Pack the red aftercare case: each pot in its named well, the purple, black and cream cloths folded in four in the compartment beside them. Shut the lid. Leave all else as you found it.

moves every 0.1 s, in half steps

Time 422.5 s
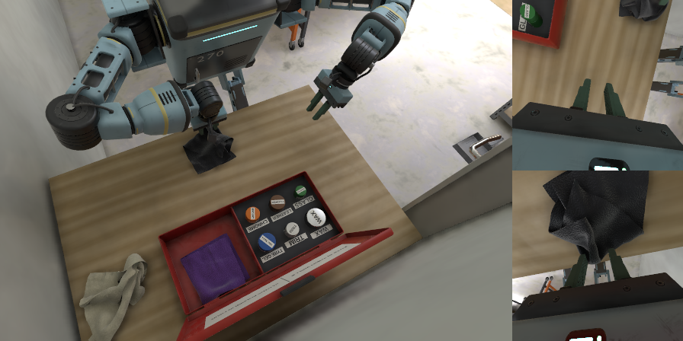C563 R469705392489597522411500455040e409633345 L554678391462591481456500590026e616628466

R494440487498502499500
R490452480496510499500
R487466472494518500500
R484478462490526499500
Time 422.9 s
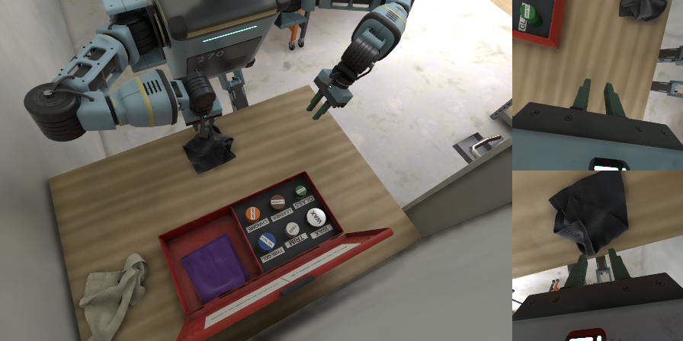C563 R466694386492598519407499464040e402627347 L554678391462591481456500590026e616628466

R479486457488530498500
R476490453488532498500
R477490451488532498500
R477490451488532498500
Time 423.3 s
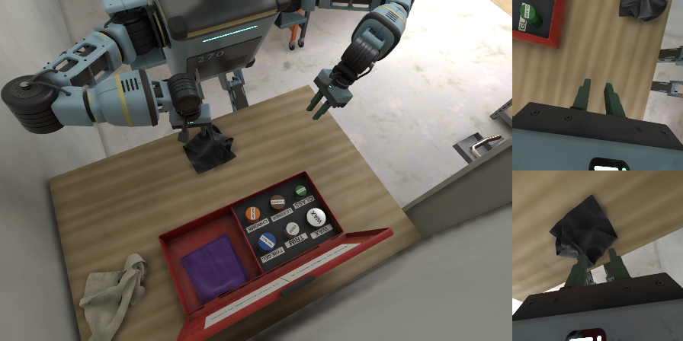C563 R461691376497599511401498488040e390626351 L554678391462591481456500590026e616628466

R477490451485532499500
R476492453485530499500e464494519
R477492456488528498500e465496520
R484494467492520497500e471498515
